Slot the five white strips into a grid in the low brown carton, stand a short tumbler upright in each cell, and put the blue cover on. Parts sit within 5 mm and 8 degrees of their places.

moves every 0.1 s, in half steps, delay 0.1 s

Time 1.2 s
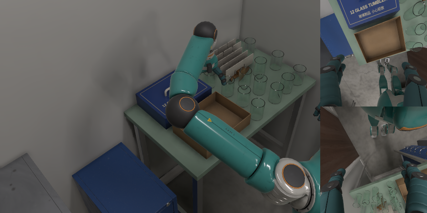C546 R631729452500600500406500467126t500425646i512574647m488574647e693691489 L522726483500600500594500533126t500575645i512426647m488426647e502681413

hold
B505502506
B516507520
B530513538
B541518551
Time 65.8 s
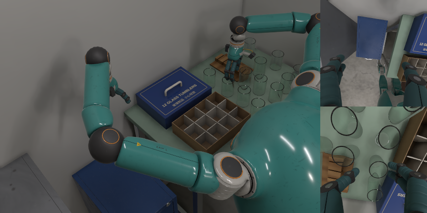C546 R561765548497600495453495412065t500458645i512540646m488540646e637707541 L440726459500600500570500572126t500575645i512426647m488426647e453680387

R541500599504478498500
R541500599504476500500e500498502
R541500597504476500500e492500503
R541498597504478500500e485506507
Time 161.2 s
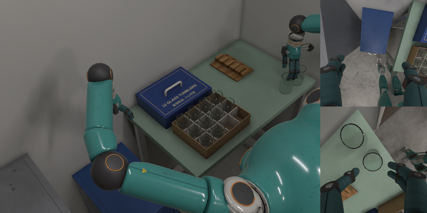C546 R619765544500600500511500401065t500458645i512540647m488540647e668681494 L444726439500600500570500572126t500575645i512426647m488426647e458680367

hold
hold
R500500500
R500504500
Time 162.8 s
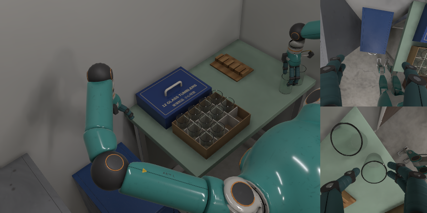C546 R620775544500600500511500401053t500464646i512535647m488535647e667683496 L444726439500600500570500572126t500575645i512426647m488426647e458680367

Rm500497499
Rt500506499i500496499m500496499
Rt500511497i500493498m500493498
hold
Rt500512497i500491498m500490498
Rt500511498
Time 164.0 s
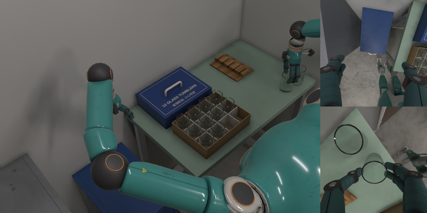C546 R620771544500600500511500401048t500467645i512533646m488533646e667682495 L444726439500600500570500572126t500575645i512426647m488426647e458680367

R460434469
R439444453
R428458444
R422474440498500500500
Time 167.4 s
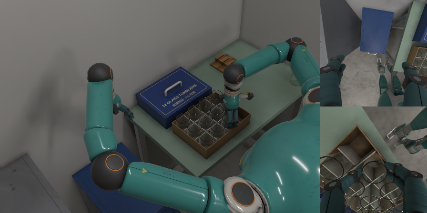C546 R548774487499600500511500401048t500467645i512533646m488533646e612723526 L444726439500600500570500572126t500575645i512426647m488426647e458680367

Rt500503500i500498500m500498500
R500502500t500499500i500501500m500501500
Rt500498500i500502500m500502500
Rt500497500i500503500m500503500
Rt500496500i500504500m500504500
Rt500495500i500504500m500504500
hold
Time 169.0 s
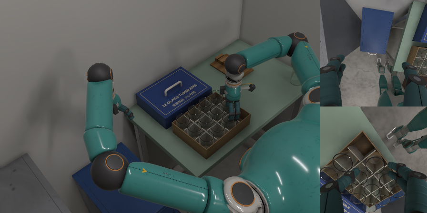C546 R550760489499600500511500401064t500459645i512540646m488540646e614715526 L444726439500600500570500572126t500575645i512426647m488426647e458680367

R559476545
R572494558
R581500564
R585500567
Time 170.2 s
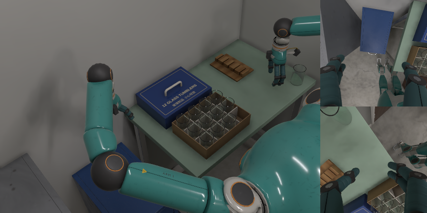C546 R601757529500600499511499401065t500459645i512540646m488540646e666684498 L444726439500600500570500572126t500575645i512426647m488426647e458681367

R585500567
R585500567
R585504567
R581510566
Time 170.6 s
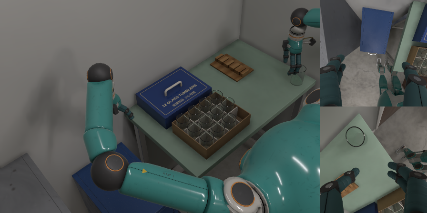C546 R620757544500600499511499401065t500459645i512540646m488540646e669679491 L444726439500600500570500572126t500575645i512426647m488426647e458681367

R574522560
R561532547
R536532529
R515526513
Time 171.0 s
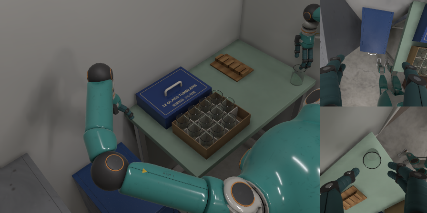C546 R635763556500600499511499401065t500459645i512540646m488540646e668681493 L444726439500600500570500572126t500575645i512426647m488426647e458681367

R504514502
R500504500
hold
hold
R500510498
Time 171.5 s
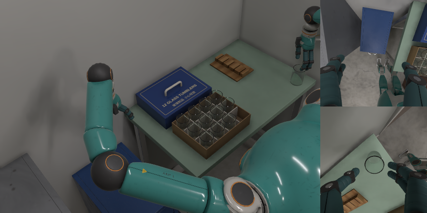C546 R636765557500600500511500401065t500459645i512540646m488540646e668682494 L444726439500600500570500572126t500575645i512426647m488426647e458681367

R500520498
R500532498
R500540498
R500534498
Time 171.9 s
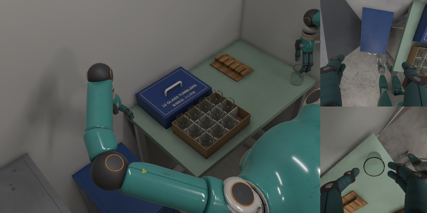C546 R636771557500600500511500401065t500459645i512540646m488540646e667683496 L444726439500600500570500572126t500575645i512426647m488426647e458681367

R500522500
R500512500
hold
hold
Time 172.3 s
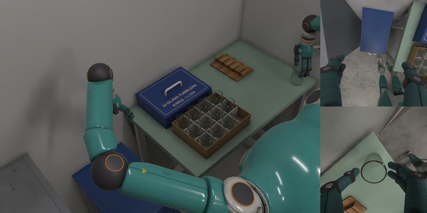C546 R636775556500600500511500401065t500459645i512540646m488540646e667684497 L444726439500600500570500572126t500575645i512426647m488426647e458681367

Rt500504500i500496500m500496500
Rt500512500i500488500m500488500
Rt500512500
Rt500503500i500497500m500497500
Rt500505499i500497499m500497499
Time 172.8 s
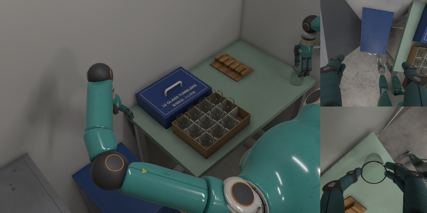C546 R636775556500600500511500401049t500467645i512533646m488532646e667684497 L444726439500600500570500572126t500575645i512426647m488426647e458681367

Rt500510498i500493499m500494499
hold
Rt500512498i500490499m500491499
hold
Ri500490498
hold
R500498500
R500488500
R498472500
R490450493
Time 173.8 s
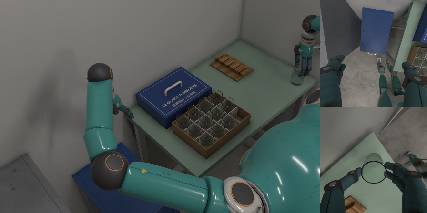C546 R636774556500600500511500401048t500467646i512532647m488532647e667684496 L444726439500600500570500572126t500575645i512426647m488426647e458681367

R477432482
R456432467
R438444451
R424460442
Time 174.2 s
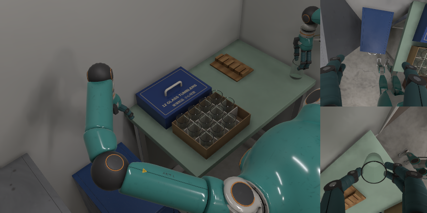C546 R631761552500600500511500401048t500467646i512532647m488532647e668680492 L445726439500600500570500572126t500575645i512426647m488426647e458681367

R419476438
R417488437
R415494435
R415498435498500500500
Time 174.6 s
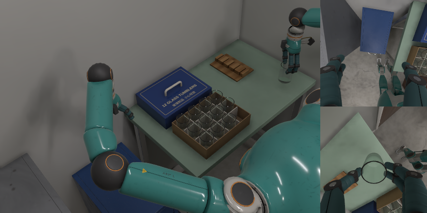C546 R611755537500600500511500401048t500467646i512532647m488532647e667679492 L444726439500600500570500572126t500575645i512426647m488426647e458681367

R415500435
R415500435
R417498437498500502500
R415500435
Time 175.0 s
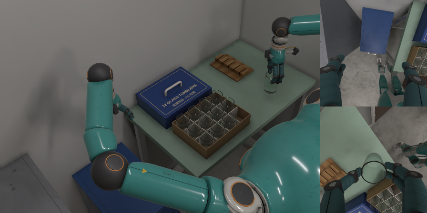C546 R594755524501600500511500401048t500467646i512532647m488532647e664685500 L444726439500600500570500572126t500575645i512426647m488426647e458681367

R415500435498500500500e436576577
R415500437e416578576
R415500437498500500500e405566565
R424504440e402558551
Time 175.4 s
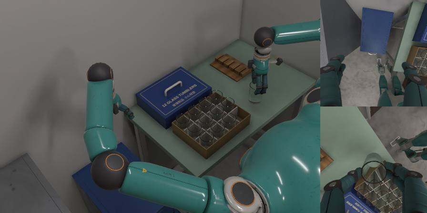C546 R573755508500600499511499401048t500467646i512532647m488532647e644704519 L445726439500600500570500572126t500575645i512426647m488426647e458681367

R434504449e409542535
R455508464
R473510480
R489510491
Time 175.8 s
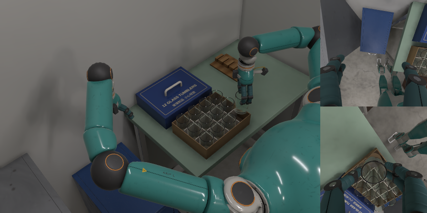C546 R561755499500600499511499401048t500467646i512532647m488532647e630710524 L444725439500600500570500572126t500575645i512426647m488426647e458680367

hold
hold
hold
R504510498
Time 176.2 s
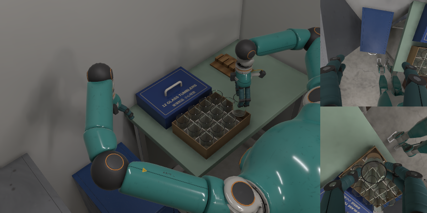C546 R560757497500600499511499401048t500467646i512532647m488532647e628711525 L444726439500600500570500572126t500575645i512426647m488426647e458680367

R504524498
R504542500502500500500
R502554500
R500556500
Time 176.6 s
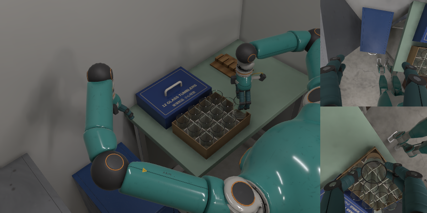C546 R560764497500600499511499401048t500467646i512532647m488532647e630715525 L444726439500600500570500572126t500575645i512426647m488426647e458680367

R500548500
R500534500
R500522500
R500510500
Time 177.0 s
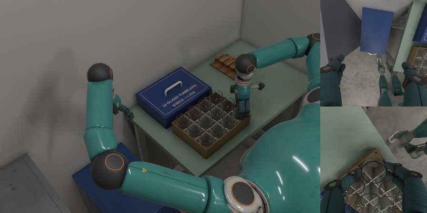C546 R560773497500600499511499401048t500467646i512532647m488532647e630718524 L444726439500600500570500572126t500575645i512426647m488426647e458680367

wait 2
R500502500t500509498i500493499m500494499
Rt500503500i500498500m500498500
Rt500499500i500501500m500501500
Rt500498500i500502500m500502500
Rt500497500i500503500m500503500
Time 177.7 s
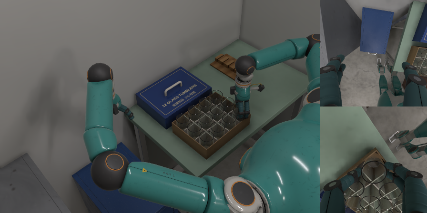C546 R560774497500600499511500401051t500466646i512534647m488533647e630719524 L444726439500600500570500572126t500575645i512426647m488426647e458680367

Rt500496500i500504500m500504500
Rt500495500i500504500m500505500
hold
Rt500498500
hold
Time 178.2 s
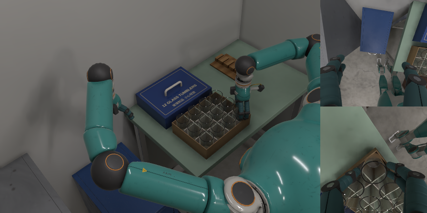C546 R560774497500600499511499401060t500460646i512538647m488538647e630719524 L444726439500600500570500572126t500575645i512426647m488426647e458680367

R500498500
R500490500
R500476500t500504500i500496500m500496500
R498452500t500512500i500488500m500488500
R494432500500496500500t500512500i500488500m500488500
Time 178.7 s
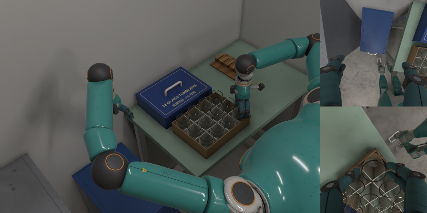C546 R560770497500600499511499401058t500462646i512537647m488537647e630717525 L444726439500600500570500572126t500575645i512426647m488426647e458680367

R482420497500488500500t500505500i500497500m500497500
R468418494498480500500t500505499i500496499m500496499
R456436493498474500500t500504500i500496500m500496500e441480508
R448458492498468500500t500504499i500496499m500496499e436474503
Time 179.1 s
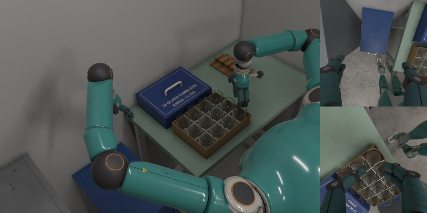C546 R555753496499600499522499402040t500471645i512528646m488529647e621711526 L445726439500600500570500572126t500575645i512426647m488426647e458680367

R444478492498466498500t500507498i500494499m500494499e436476501
R444490492498466500500t500501500i500499500m500499500e444482500
R444500492498466500500t500504500i500497500m500497500e442494498
R444498494500466500500t500498501i500501501m500501501e444492496
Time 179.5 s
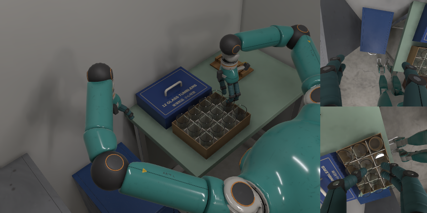C546 R543749494501600497546497411031t500476645i512524646m488524646e607708526 L444726439500600500570500572126t500575645i512426647m488426647e458681367

R448498494500468500500e448484492
R458502493498474500500e458490493
R470500496500482500500
R482502499500490500500
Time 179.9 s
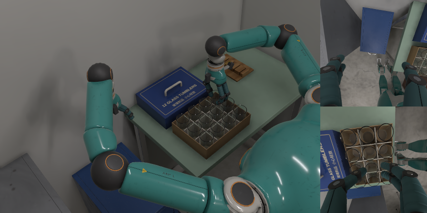C546 R533749493502600497563496423032t500475645i512524647m488524647e599706524 L444726439500600500570500572126t500575645i512426647m488426647e458680367

R492498499
R498500500500498500500
hold
hold
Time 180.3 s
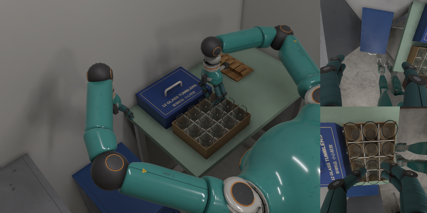C546 R531749493503600497567496426032t500475645i512524647m488525647e596706524 L444726439500600500570500572126t500575645i512426647m488426647e458680367

R500496502
R495492508
R482494521
R465498537500502500500
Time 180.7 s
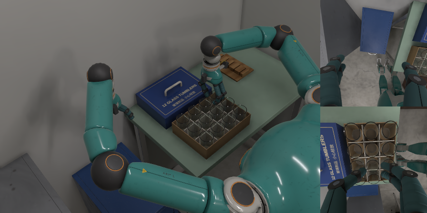C546 R530748494503600497567496426032t500475645i512524647m488525647e595706524 L445726439500600500570500572126t500575645i512426647m488426647e458680367

R450500554
R439500568
R434500573500502502500
R432500575e449496482
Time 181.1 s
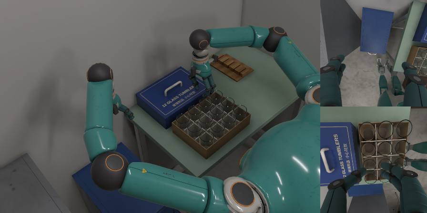C546 R520748505503600497567495426032t500475645i512524647m488525647e589707522 L444726439500600500570500572126t500575645i512426647m488426647e458680367

R432502577e442490475
R430502575e432490467
R437508569502502502500
R443518562
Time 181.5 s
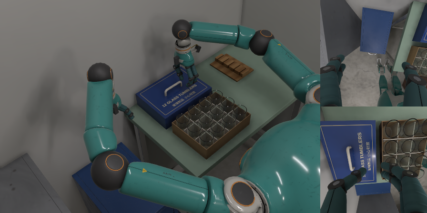C546 R503748523503600496566495425032t500475645i512524647m488525647e572705514 L444726439500600500570500572126t500575645i512426647m488426647e458680367

R452530554
R458542545
R472544530
R485536515
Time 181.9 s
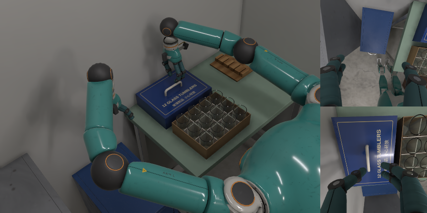C546 R494754533503600496565495424032t500475645i512524647m488525647e560706506 L444726439500600500570500572126t500575645i512426647m488426647e458680367

R496522506502502500500
R498510502
hold
hold
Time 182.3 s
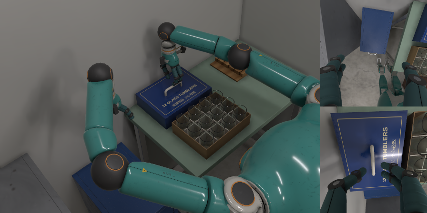C546 R493760535503600496565495424032t500475645i512524647m488525647e557709502 L445726439500600500570500572126t500575645i512426647m488426647e458680367

hold
R504508502
R506516504
R506530504
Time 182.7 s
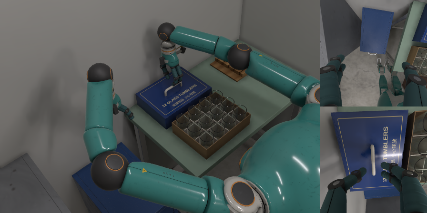C546 R493760535503600497565496424032t500475645i512524647m488525647e557709503 L444726439500600500570500572126t500575645i512426647m488426647e458680367

R506536504
R504534502
R500522500
R500512500
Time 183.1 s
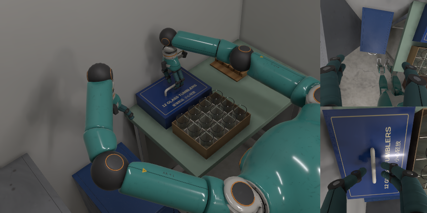C546 R494768536503600497565496424032t500475645i512524647m488525647e559714505 L444726439500600500570500572126t500575645i512426647m488426647e458680367

hold
hold
Rt500503500i500495500m500495500
Rt500504500
Rt500504500i500495500m500495500
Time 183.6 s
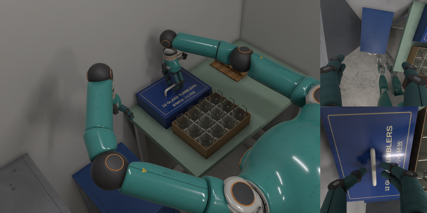C546 R494769536503600497565496424032t500475645i512524647m488524647e559714505 L444726439500600500570500572126t500575645i512426647m488426647e458680367

Rt500504500i500495500m500494500
Rt500504500i500495500m500495500
Rt500504501i500495500m500495500
Rt500504501i500494500m500494500
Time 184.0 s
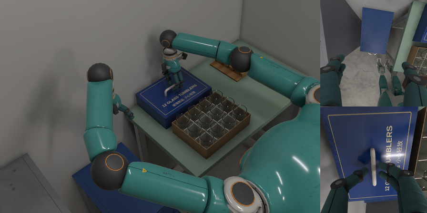C546 R494769536503600497565496424019t500481645i512517647m488517647e559714505 L444726439500600500570500572126t500575645i512426647m488426647e458680367

Rt500504500i500495500m500494500
Rt500506500i500494500m500494500
Rt500506500i500494500m500494500
Rt500505500i500494500m500494500
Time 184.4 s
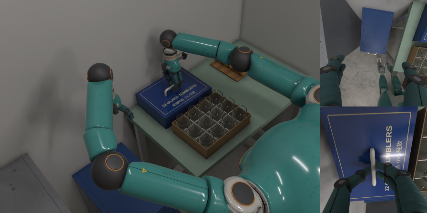C546 R494769536503600497565496424008t500486646i512511647m488511647e559714505 L444726439500600500570500572126t500575645i512426647m488426647e458680367

Rt500504498i500496498m500496498
Rt500512494i500491495m500490495
Rt500520489i500486492m500485492
Rt500522488i500484492m500484492
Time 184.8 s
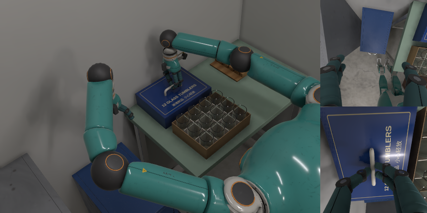C546 R494769536503600497565496424005t500487646i512509647m488509647e559714505 L444726439500600500570500572126t500575645i512426647m488426647e458680367

Rm500484492
hold
Rt500520490
hold
R500496500
R500486500
R500472500
R500448500
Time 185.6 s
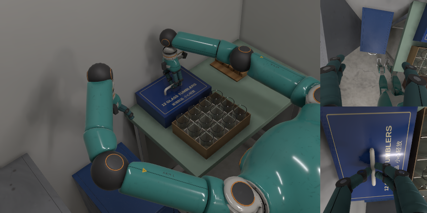C546 R494766536503600497565496424004t500488645i512509646m488509647e559712505 L444726439500600500570500572126t500575645i512426647m488426647e458680367

R500428500
R500418498
R502420496500498500500
R507434492
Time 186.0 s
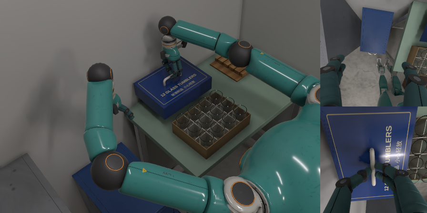C546 R494751536503600497565496424004t500488645i512509646m488509647e557706502 L444726439500600500570500572126t500575645i512426647m488426647e458680367

R513452485
R524474474e555492546
R533490462e568502555
R540500455e569510547
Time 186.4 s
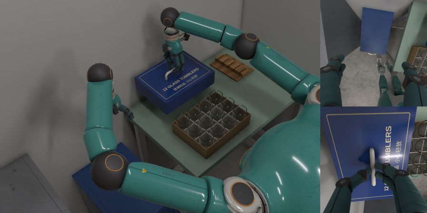C546 R499743530503600497565496424004t500488645i512509646m488509647e566701510 L444726439500600500570500572126t500575645i512426647m488426647e457681367

R548496444e573502544
R559500432498498500500e577492540
R566506425e574496534
R564500425e562496525
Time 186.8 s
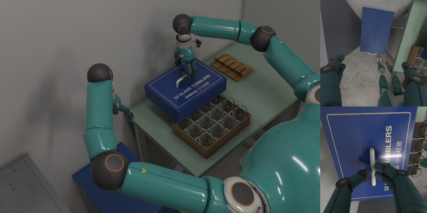C546 R509742518502600497566497425004t500488645i512509646m488509647e579701517 L444726439500600500570500572126t500575645i512426647m488426647e458681367

R564502425498498498500
R564502427
R560500428
R555502436
